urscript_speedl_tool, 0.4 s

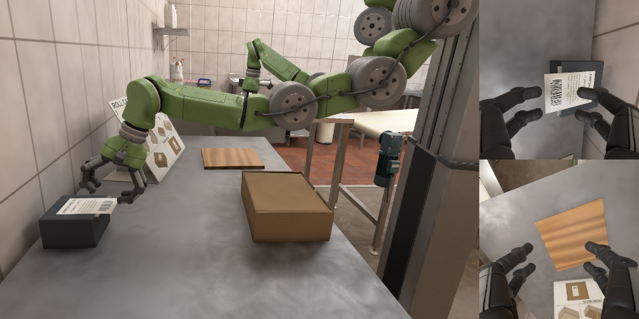R 45 229 1282, -8 100 1, -14 0 -99, 81, tips 18 -48 147, 18 49 147, -18 48 147, -18 -48 147. L -289 323 637, -39 91 -11, -91 -40 -10, 47, tips 19 32 131, 18 -31 131, -18 -32 131, -18 32 130. Base. Camera 404, 2 33 95, 100 -5 0

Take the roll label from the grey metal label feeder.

speedl(in_tool([0.001, 0.000, -0.001, 0.00, 0.00, 0.00]), a=5) # right
rq_move(92) # right
set_thumb([0.000, 0.000, 0.000]) # right
set_index([0.000, 0.000, 0.000]) # right
set_middle([0.000, 0.000, 0.000]) # right
set_ring([0.000, 0.000, 0.000]) # right
speedl(in_tool([-0.005, -0.015, 0.071, 0.00, 0.00, 0.00]), a=5) # left
rq_move(158) # left
set_thumb([0.000, 0.000, 0.000]) # left
set_index([0.000, 0.000, 0.000]) # left
set_middle([0.000, 0.000, 0.000]) # left
set_ring([0.000, 0.000, 0.000]) # left
set_base([0.000, 0.000, 0.000])
